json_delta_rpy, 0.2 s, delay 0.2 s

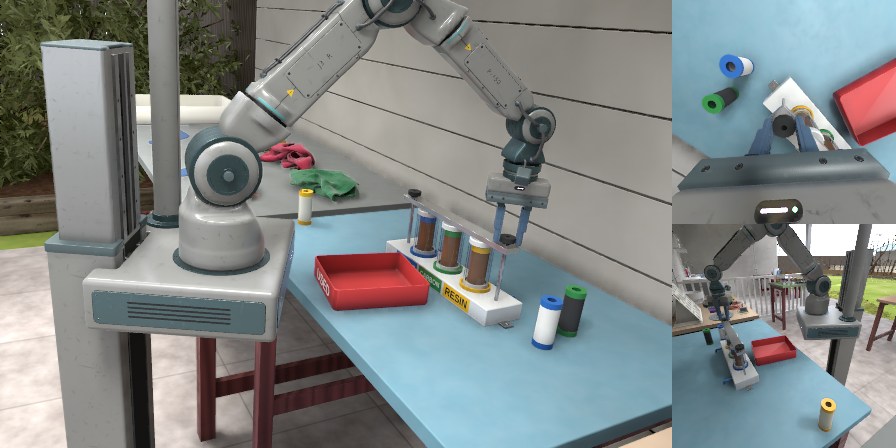R 593 140 177, -1 0 -100, -98 18 1, 31. Base. Camera 240 -913 557, 1 94 -34, 100 1 7

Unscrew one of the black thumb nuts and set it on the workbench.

{"arm": {"position": {"x": -0.5, "y": -0.8, "z": 1.1}, "rotation": {"roll": 0.5, "pitch": -0.5, "yaw": 24.0}, "grip": 0.23}}
